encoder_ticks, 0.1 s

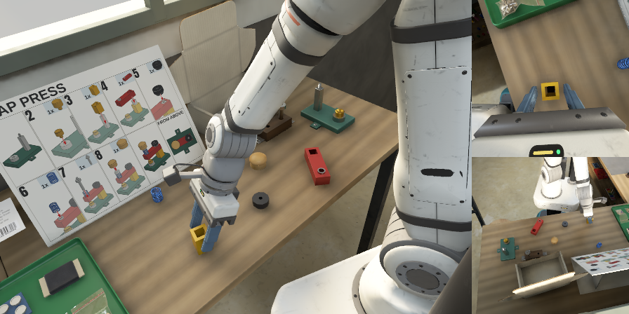R joints -39 8 140 45 26 84, 302 284 40, -3 37 -93, 100 9 0, 53. Torso joints 424. Camera -126 335 593, 72 -23 -65, -36 -93 -7
1603,2143,3644,2558,2340,3007,53,424

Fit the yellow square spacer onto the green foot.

1603,2144,3644,2558,2340,3006,21,424
